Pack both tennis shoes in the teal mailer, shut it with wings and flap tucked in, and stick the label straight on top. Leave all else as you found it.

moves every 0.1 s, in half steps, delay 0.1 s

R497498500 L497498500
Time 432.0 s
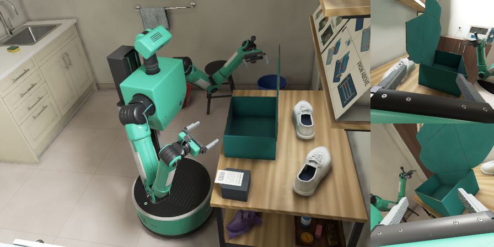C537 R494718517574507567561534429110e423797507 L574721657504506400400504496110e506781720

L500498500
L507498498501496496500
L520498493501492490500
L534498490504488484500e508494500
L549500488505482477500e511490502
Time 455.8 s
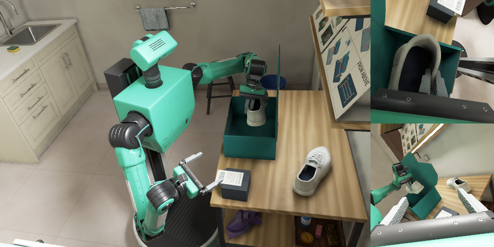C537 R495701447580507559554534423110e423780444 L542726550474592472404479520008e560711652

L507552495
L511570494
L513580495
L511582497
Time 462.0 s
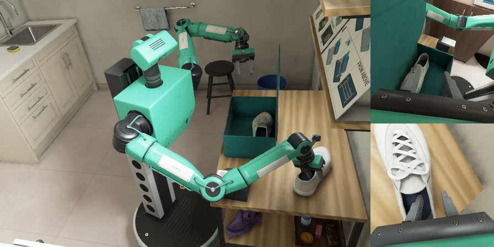C537 R601760474539592501572470438040e493734451 L547697592496557418400499504048e474667694

R500512497
R499502499
hold
R497496500499500499460
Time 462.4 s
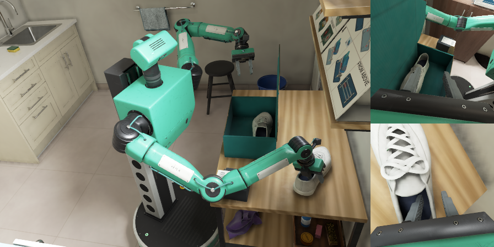C537 R602765474539592501572470438040e492736452 L547697592496557418400499504048e474667694

hold
hold
hold
hold
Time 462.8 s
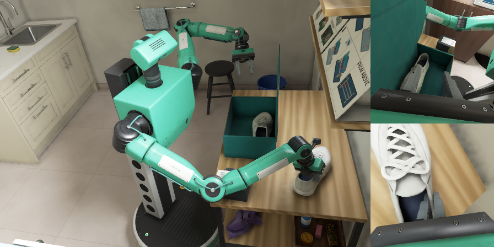C537 R602765474539592500572469438008e492736452 L547697592496557418400499504048e474667694

R497498500501498501500
hold
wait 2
R497490500499500501500
R496482499497500503500
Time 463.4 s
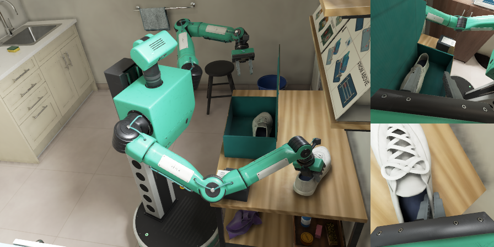C537 R602765474539592501572469438008e492736452 L547697592496557418400499504048e474667694

R491466495496500502500
R484456488496498499500
R468452476497494489500e476512464
R450458463498488482500
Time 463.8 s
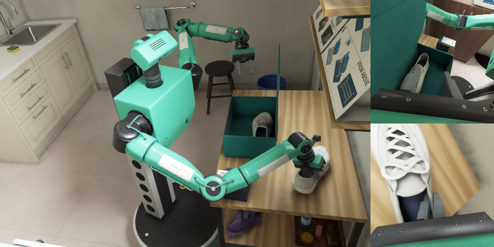C537 R601759473538592497573468440008e493733450 L547697592496557418400499504048e474667694

R435470446498482479500
R426480438499476480500
R419486440502470483500e410538426
R416484450502464489500
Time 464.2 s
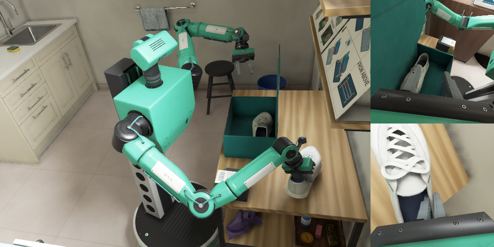C537 R589753463551586501575457450008e479740435 L547697592496557418400499504048e474667694

R408476467503462494500
R404466483504462498500
R402454494506464500500
R404446501506466503500e450494463
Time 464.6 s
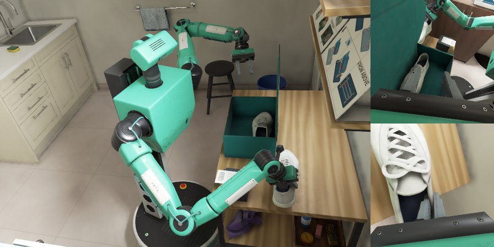C537 R573750456553583514582453468008e461744422 L547697592496557418400499504048e474667694

R413438512507468504500
R425434526507470507500
R446428551507474507500
R463428570508478510500
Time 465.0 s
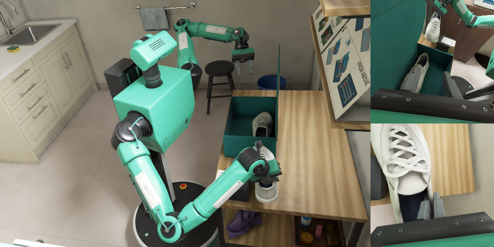C537 R553737458545584531589456489008e454741415 L547697592496557418400499504048e474667694

R477430587508482510500
R480434596506486508500e560460517
R479440600505492507500e556452513
R473446600505494507500e553454516
